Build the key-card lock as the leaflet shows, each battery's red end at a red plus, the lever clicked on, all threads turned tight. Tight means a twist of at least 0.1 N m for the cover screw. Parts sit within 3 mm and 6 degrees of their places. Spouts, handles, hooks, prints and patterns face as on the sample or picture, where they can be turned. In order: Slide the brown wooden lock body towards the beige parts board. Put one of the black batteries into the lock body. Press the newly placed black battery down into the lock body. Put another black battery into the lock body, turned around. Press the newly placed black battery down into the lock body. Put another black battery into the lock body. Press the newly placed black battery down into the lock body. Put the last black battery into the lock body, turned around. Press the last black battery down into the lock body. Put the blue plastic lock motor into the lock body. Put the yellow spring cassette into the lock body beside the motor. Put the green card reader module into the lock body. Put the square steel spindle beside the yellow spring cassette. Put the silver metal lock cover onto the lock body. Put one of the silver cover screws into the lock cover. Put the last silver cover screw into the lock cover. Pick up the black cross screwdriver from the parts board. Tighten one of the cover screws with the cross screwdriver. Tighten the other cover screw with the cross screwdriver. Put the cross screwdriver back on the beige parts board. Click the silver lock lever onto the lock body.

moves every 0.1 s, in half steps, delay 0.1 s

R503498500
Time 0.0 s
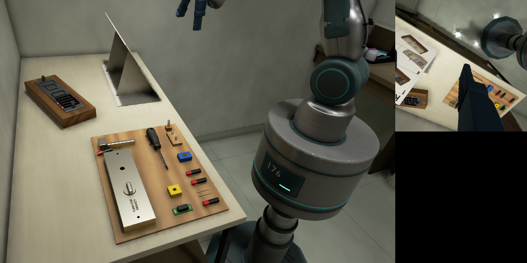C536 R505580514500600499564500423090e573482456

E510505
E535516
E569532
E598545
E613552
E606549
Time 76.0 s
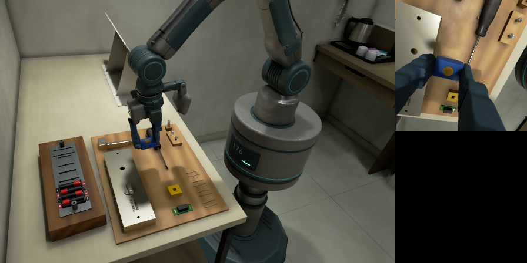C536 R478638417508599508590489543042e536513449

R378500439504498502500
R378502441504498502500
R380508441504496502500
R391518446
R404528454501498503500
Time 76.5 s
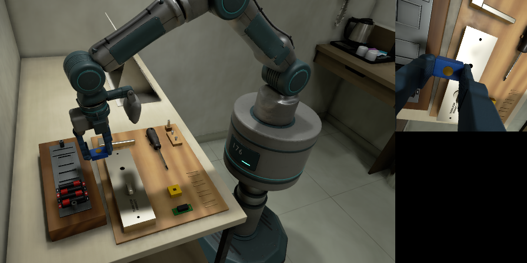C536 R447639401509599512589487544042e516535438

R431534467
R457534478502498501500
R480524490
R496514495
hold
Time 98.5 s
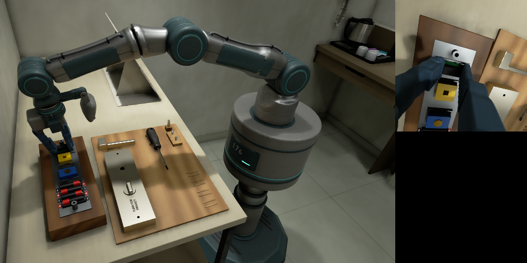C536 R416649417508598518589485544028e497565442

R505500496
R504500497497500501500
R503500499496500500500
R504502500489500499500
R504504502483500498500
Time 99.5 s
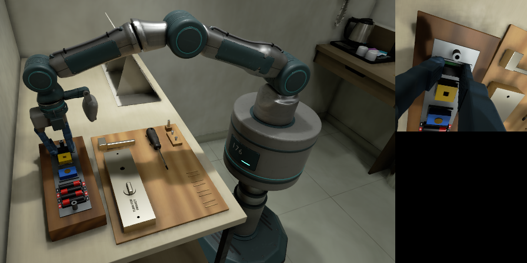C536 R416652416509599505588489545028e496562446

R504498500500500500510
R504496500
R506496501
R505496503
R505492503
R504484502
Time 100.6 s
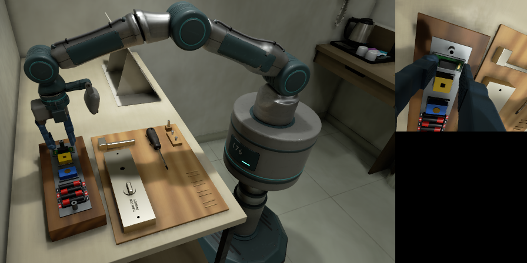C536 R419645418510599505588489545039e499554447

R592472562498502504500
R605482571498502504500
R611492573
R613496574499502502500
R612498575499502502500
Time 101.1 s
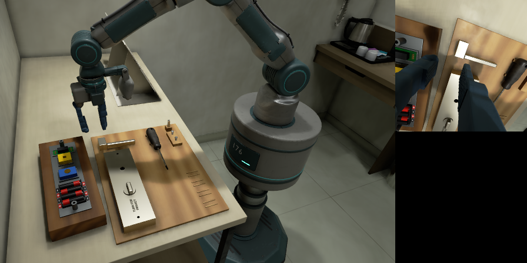C536 R441639434506600503589494544039e516526457

R613498578499502502500
R614498577499502502500
R612502576499502502500
R612506573499502502500
R605518569
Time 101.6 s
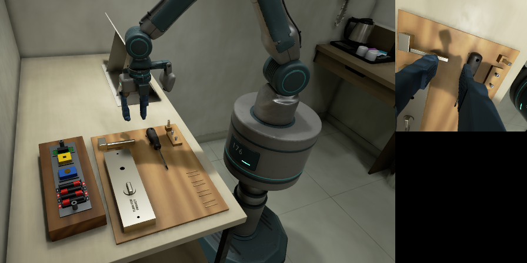C536 R469639453502600501590498543039e535509468

R595528562499502502500
R574536550
R554534536
R529528518502500501500
R515518507
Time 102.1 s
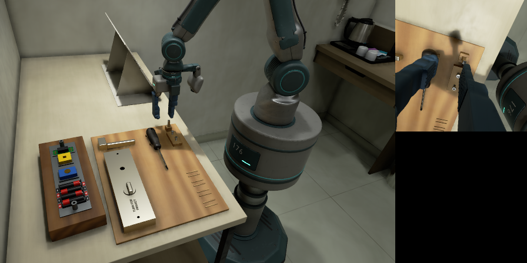C536 R489646467500600499591500542039e544504474

hold
hold
R502498501
hold
hold
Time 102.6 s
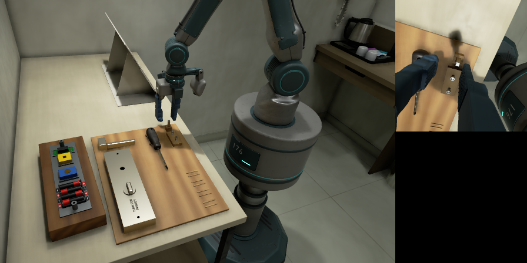C536 R491649468500600500591500541039e543505474

hold
hold
hold
R500498500
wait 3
R503502499500500500480
R503510497
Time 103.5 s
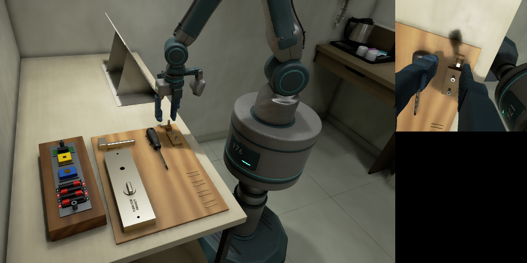C536 R491649468500600500591500541039e543505474

R503522497
R503532497
R501532498
R501528498
R501516498
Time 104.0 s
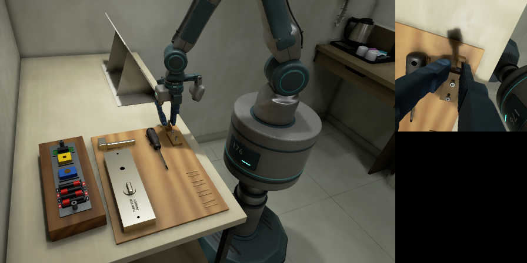C536 R491655468501600500591499541019e537508473

R501508498
hold
hold
hold
R503498499499500502481
hold
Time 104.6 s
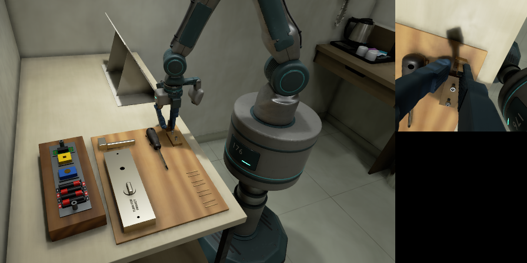C536 R490658468500600500591500541019e534509473

hold
hold
hold
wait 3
R504494502
R504488502
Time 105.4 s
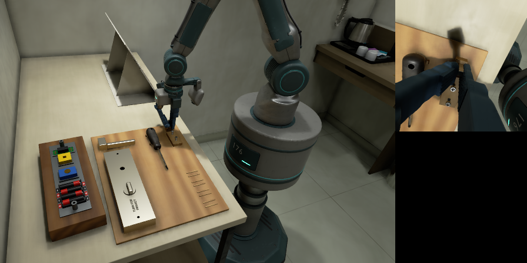C536 R490658468500600500591500541006e535509473

R504480500
R503474499
R503464499
R497452497
R486438487
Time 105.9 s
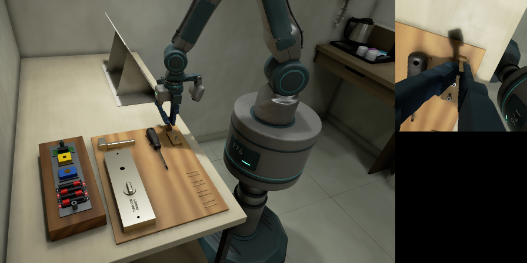C536 R490653468500600500591500541006e539507473

R472428474500498500500
R454426455
R437432440
R419450427500498500500
R410468419
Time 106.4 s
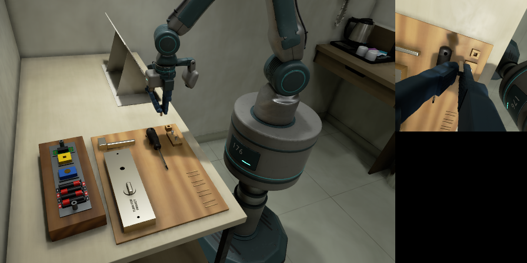C536 R481637459500600500591500542006e546503471

R406484414
R404492413497498501500
R404496413
R403498411499498502500
R401498410499498502500
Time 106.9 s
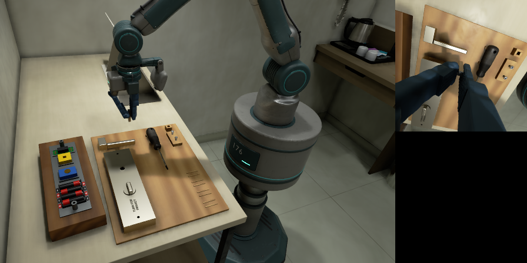C536 R460633440501600500590499544006e531513461

R402500410
R403504412498498504500
R406510415498498504500
R416520422
R428528434499498502500
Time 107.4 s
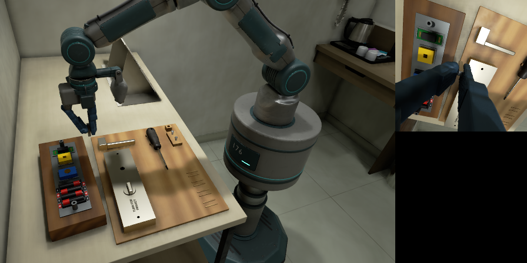C536 R432634415501600500589499545006e513533449

R448532453
R466530469
R485522485
R497512496
R502504501
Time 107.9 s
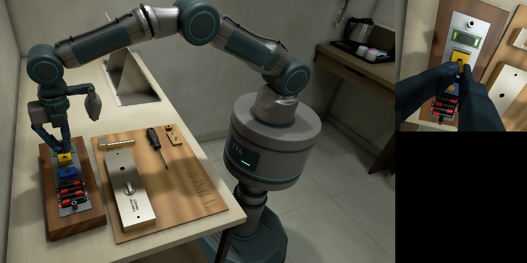C536 R419641404501600500589499546006e503551442

hold
hold
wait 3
R503498499498500499500
R503500499
R504504500
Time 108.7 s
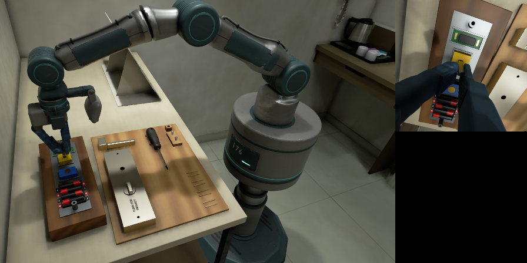C536 R419642404501600500589500546006e503551442

R504504500
R504504500
R503502499
R504504500
hold
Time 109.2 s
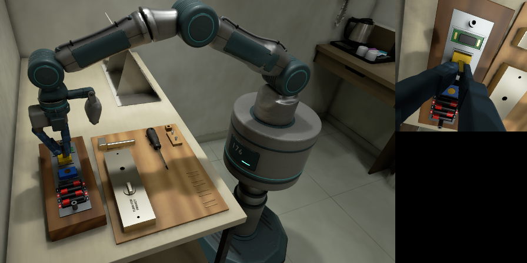C536 R419644404501600499589499546006e502552442

hold
hold
hold
R503500499
R503504499
R503508499
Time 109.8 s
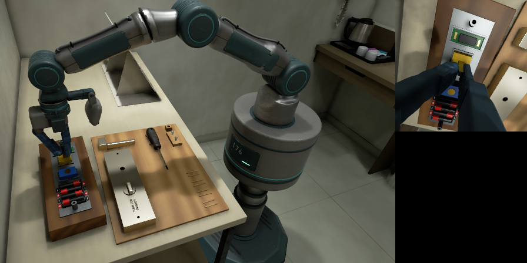C536 R419645404501600499589499546006e502552442

R502508501
R504508502
R504506502
hold
R503498499
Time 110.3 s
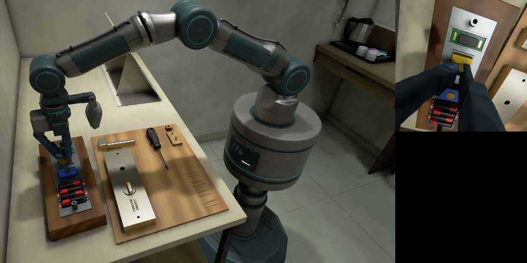C536 R419648404501600499589499546006e502553442

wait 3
R504496500500500500540
R504494500500500500540
R504494500500500500540
R504494502499500502540
R504490502499500502540
R505484503502500501540
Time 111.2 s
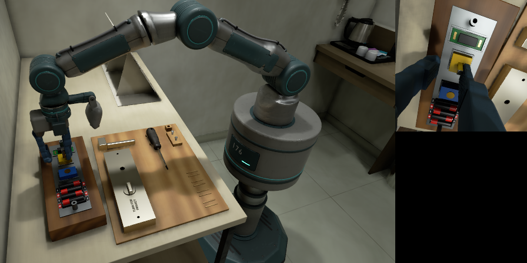C536 R420647404501600499589500546047e502553442

R504474500502500501540
R505464498500500500527
R507452499
R516446499
R536450496
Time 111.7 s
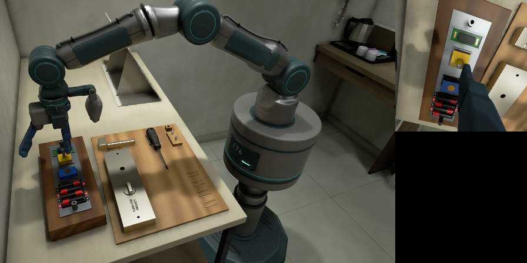C536 R420642404500600499589500546090e504550442

R561458491500502500500
R591468486
R612476483500504500500
R625488482
R630498482
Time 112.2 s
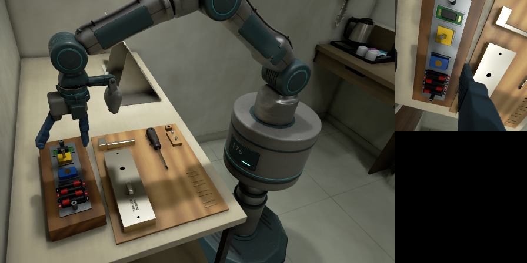C536 R437631401500600499589500545090e516532443

R627514482501502498500
R621528481501504498500
R604550483
R586564487500502500500
R559570492
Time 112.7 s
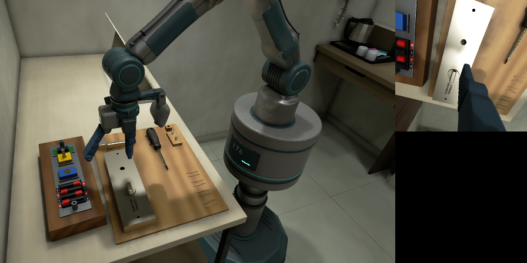C536 R465635397500600500590501543090e532518442

R537560497
R518542499
R508524502
hold
hold
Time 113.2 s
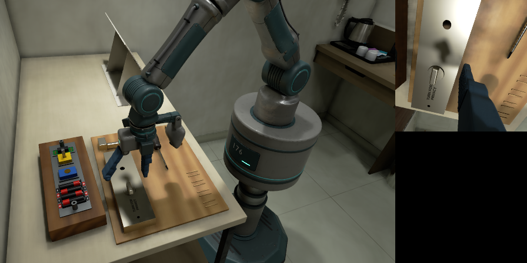C536 R476650396499600500591501542090e532521438

hold
hold
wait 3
R501506503
R501514503
R500528504
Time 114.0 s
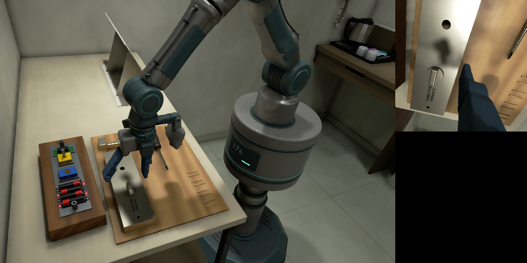C536 R476652396500600500591500542090e532521438

R501538503
R501542503
R500534500
R499522502
R500510500500500500500
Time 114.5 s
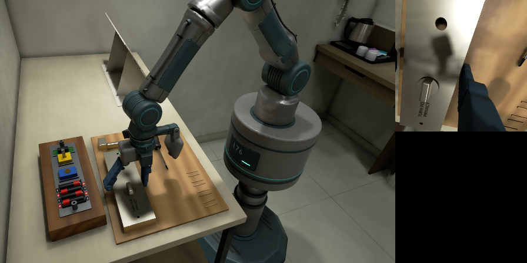C536 R475661396500600500591500542090e528525435

R500502500
hold
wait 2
R502498501500500500460
R502498501500500500460
R502498501500500500460
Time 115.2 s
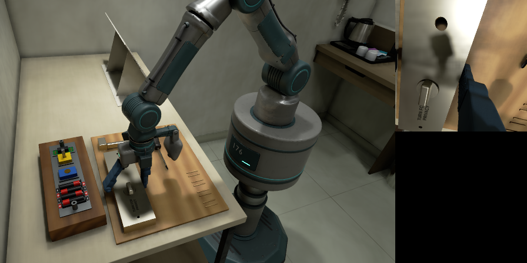C536 R475662396500600500591500542090e527527435

hold
R503498503500500500490
R501498503500500500490
R502498501500500500490
R502498501
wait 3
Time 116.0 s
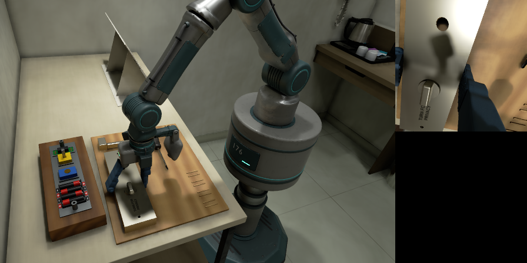C536 R475662396500600500591500542082e527526435

hold
R502492501
R502484501
R497464501
R493444501
R481418502
R464404501
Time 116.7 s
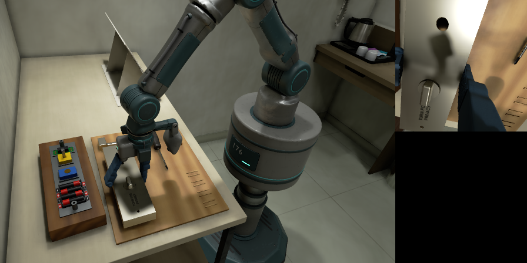C536 R474655396500600500591500542082e529524437

R440404501500498500500
R419420500500496500500
R394444501
R382468502499496502500
R386494503
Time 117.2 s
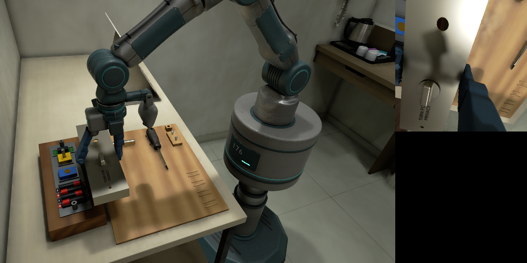C536 R454636396502600500590499544082e526524441

R399512502498496504500
R426524501
R453528501500498504500
R479526501
R494522499
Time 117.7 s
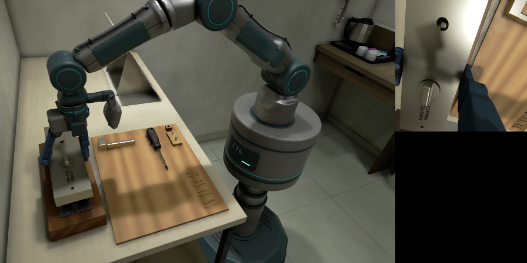C536 R434641397501600500589499546082e512539439

R501516498
R503510499
hold
hold
hold
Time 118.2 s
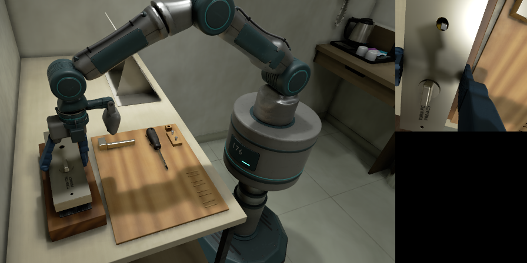C536 R433645396501600500589499546082e510542438

hold
hold
R504494500
hold
hold
R503496499499500502500
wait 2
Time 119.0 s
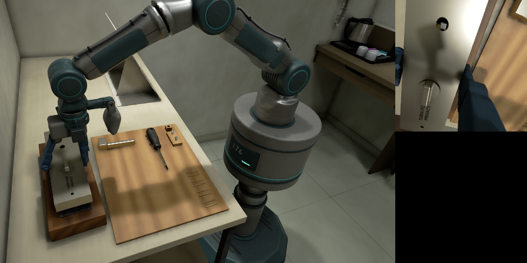C536 R434645396501600500589499546082e511542438

R503494499
R503496499
R503498499498500504500
R503502499
R503502499
R503502499
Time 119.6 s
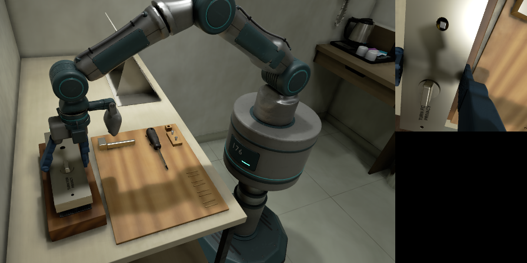C536 R434646396500600499589500546082e511541438

R502502501
R502500501
hold
R503496499
hold
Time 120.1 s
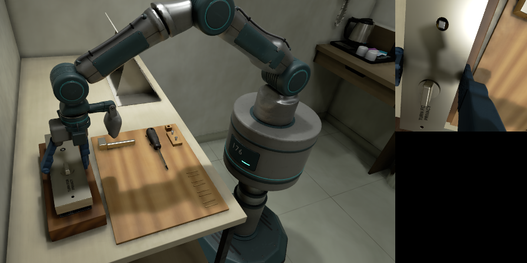C536 R434648396500600499589501546082e510542438

hold
R502498501
R502502501
R502506501
R503508499
R503508499
R503506499
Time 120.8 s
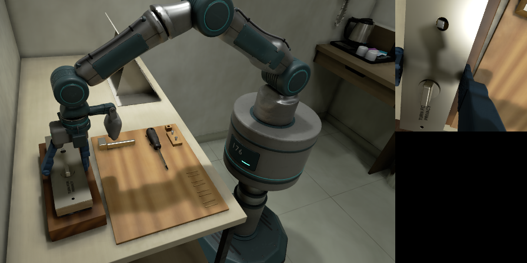C536 R434650396500600499589501546082e510543438

R502504501
R504502502
R504500502
R503500499
hold
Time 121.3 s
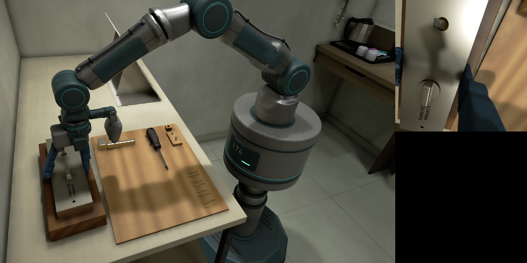C536 R434652396500600499589501546082e509544438

hold
hold
R504498502501500498510
R504496502
hold
R504494500
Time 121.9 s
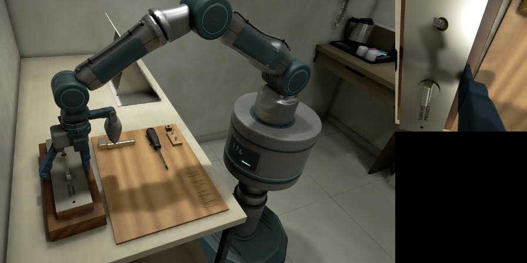C536 R434652396500600500589500546090e509545437

R504490500
R504482500
R504470502
R504458502
R510448507500504500500
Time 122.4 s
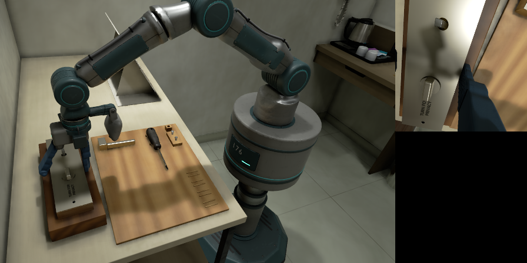C536 R434650396500600500589500546090e510543438

R521444515501506498500
R542448532500512496500
R563456549499518493500
R585470568500522491500
R601480579501524492500
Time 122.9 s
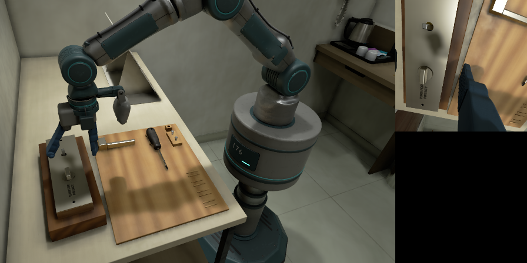C536 R441637402503600499592498539090e517532443

R611490586502524490500
R615494587502526488500
R614498589501524488500
R613500589503524488500
R612506589504524489500
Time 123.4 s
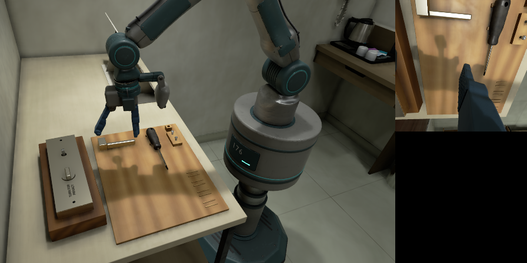C536 R468635423510599498598490518090e532514455

R609514586504524488500
R601532578505524488500
R587548568504522490500
R566560552504518492500
R545556534502512494500
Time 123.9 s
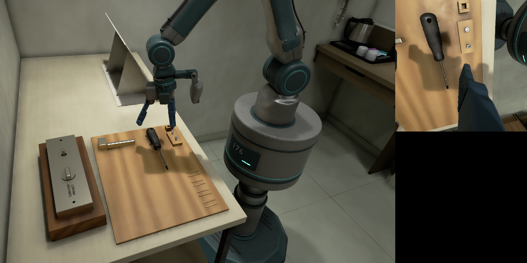C536 R493641444518598498598482497090e542506465

R525542518502506496500
R513526507502502498500
R504510502
hold
hold
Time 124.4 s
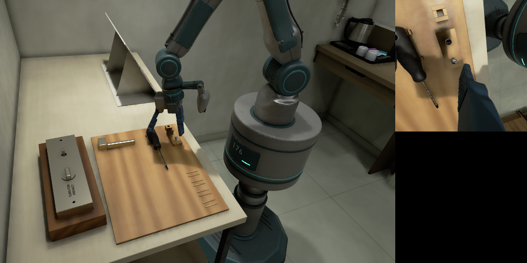C536 R499651449521598498597479491090e537509465

R502496500500500500460
R502496500500500500460
R502498500500500500460
hold
R502498500500500500460
R502498500500500500470
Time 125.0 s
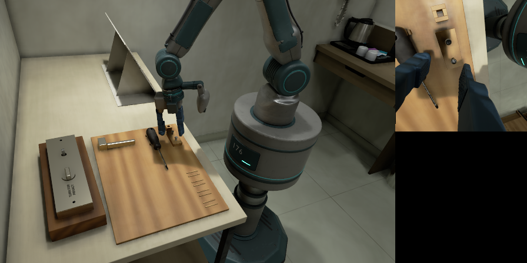C536 R499651449521598498597479491044e537509465

hold
hold
hold
R502502500
R502508500
R502520498
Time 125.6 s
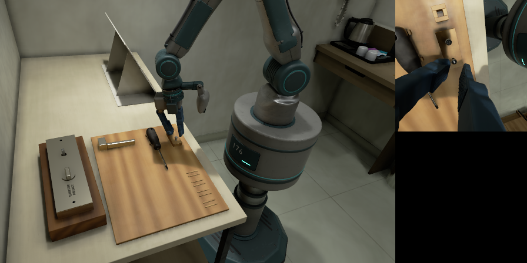C536 R499652449521598498597479491020e537509465

R502526498
R500530498
R500526498
R500520498
R500512500
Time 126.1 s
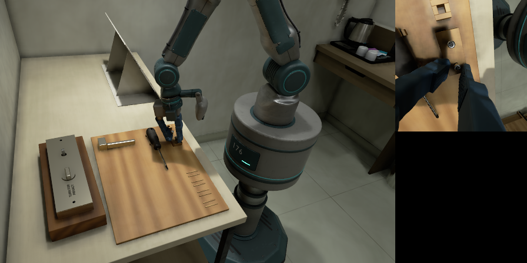C536 R499659448521598498597478491020e531512463

R500506500
R500502500
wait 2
R502500502500502502480
R502498502
hold
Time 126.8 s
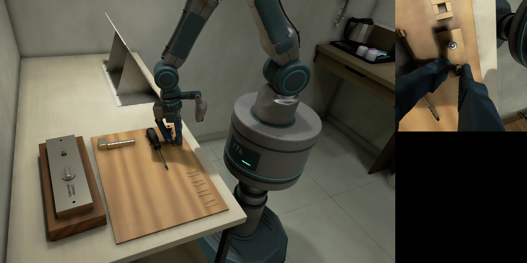C536 R499660448521598498597479490020e530513463

hold
hold
hold
hold
hold
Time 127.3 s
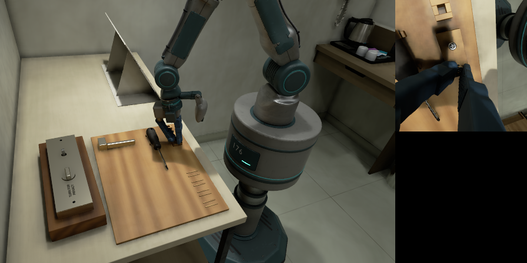C536 R499660449521598498597479490009e530513463

R502494500
R502488500
R502478500
R502470500
R497452494500504500500
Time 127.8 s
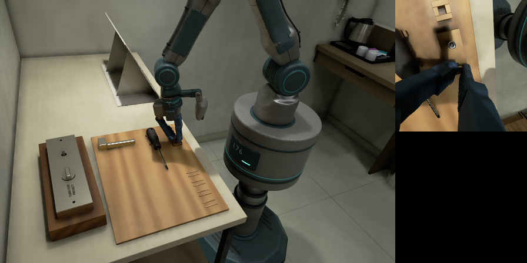C536 R499658449521598498597479490009e532512463

R493434487500510500500
R481418470500522502500
R470412454502530502500
R453420429503540504500
R440436412501546504500
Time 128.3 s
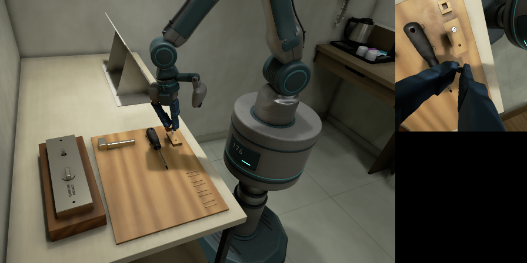C536 R493639442519598496595481474009e542506465

R429460397499550503500
R421478390499552503500
R420492386496552502500
R420496385497552502500
R420498385497552502500
